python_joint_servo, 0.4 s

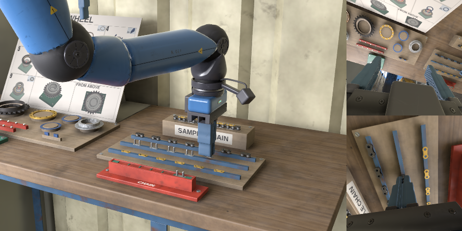R joints 32 18 74 0 -92 -113, 478 -464 39, 0 0 -100, -99 16 0, 3. L joints -28 50 65 0 -115 28, 616 -67 293, 0 0 -100, 0 -100 0, 94. Torso joints 806. Base. Camera -433 -676 420, 91 29 -31, 30 -95 0
right.servo_j([0.558, 0.322, 1.288, 0.003, -1.610, -1.967])
right.gripper.move(0.003)
left.servo_j([-0.486, 0.878, 1.129, 0.000, -2.007, 0.486])
left.gripper.move(0.094)
torso.move(0.806)
base.move(0.000, 0.000, 0.000)

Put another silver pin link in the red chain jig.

right.servo_j([0.601, 0.161, 1.575, 0.032, -1.750, -2.004])
right.gripper.move(0.000)
left.servo_j([-0.486, 0.876, 1.134, 0.000, -2.010, 0.486])
